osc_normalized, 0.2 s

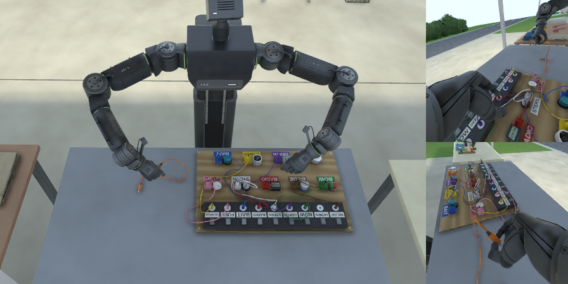R 433 -256 173, -57 13 -81, 62 73 -31, 2, tips 15 28 90, 15 49 91, 5 38 53, -8 36 47, -19 36 43. L 460 249 226, -30 -40 -86, -79 61 -1, 15, tips 12 -20 104, 12 -58 105, 6 -37 63, -8 -34 55, -18 -33 50. Base. Camera 1261 -97 1436, -61 4 -79, 4 100 3

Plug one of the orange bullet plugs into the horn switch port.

[-0.027, 0.178, 0.109, -0.058, 0.215, -0.306, 0.99, 0.000, 0.000, 0.000, 0.000, 0.000, 0.000, 0.000, 0.000, 0.000, 0.000, 0.000, 0.000, 0.000, 0.000, 0.000, 0.013, -0.255, 0.086, -0.137, 0.178, 0.044, 0.63, 0.000, 0.000, 0.000, 0.000, 0.000, 0.000, 0.000, 0.000, 0.000, 0.000, 0.000, 0.000, 0.000, 0.000, 0.000, 0.000, 0.000, 0.000]
